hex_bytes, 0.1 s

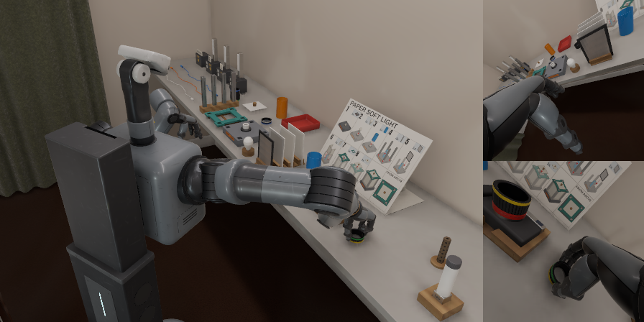R 368 877 1023, 1 100 0, 84 -1 55, 45, tips 17 16 123, 26 78 125, 6 78 125, -13 40 65. L -205 732 1389, 0 100 0, -55 0 -84, 96, tips 17 13 122, 29 -106 123, 6 -107 125, -18 -107 121. Base. Camera 902, 0 51 86, 100 0 0

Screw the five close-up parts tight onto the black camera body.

7FF8007DA800800800B1F8008008008008008008007EF7F97FF8017EA800800800800800800000800800800800800800800800800800800800800800800
